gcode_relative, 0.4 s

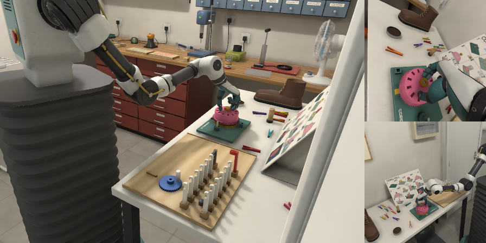R 616 -244 91, -1 0 -100, 90 -43 -1, 41, tips 14 19 124, 24 75 125, 6 75 125, -10 40 66, -21 39 60. Base. Camera -256 -880 535, 62 65 -45, 74 -67 5

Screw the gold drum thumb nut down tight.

G91 G1 X4.3 Y-1.1 Z-0.9 A0.0 B-0.1 C38.3 S41.0
